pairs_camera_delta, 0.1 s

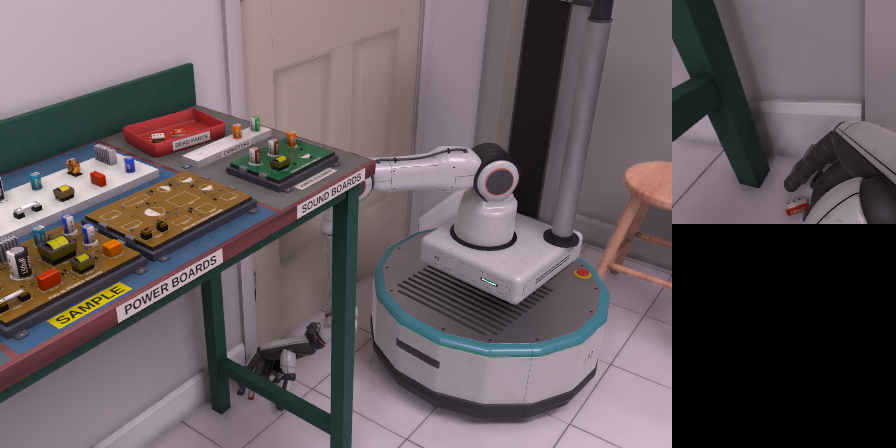R -196 452 1979, -34 92 -21, -86 -21 46, 70, tips 22 4 177, 21 129 179, 9 62 105, -14 57 93, -30 56 84. Camera 1377, 1 -88 -48

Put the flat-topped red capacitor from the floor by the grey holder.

position x=+5 y=+0 z=+2 rotation rx=+0.1 ry=-1.0 rz=-0.7 grip=-4 thumb thumb_x=+0 thumb_y=+2 thumb_z=+0 index index_x=+0 index_y=-1 index_z=+0 middle middle_x=+0 middle_y=+0 middle_z=+0 ring ring_x=+0 ring_y=+0 ring_z=+0 little little_x=+1 little_y=+0 little_z=+0
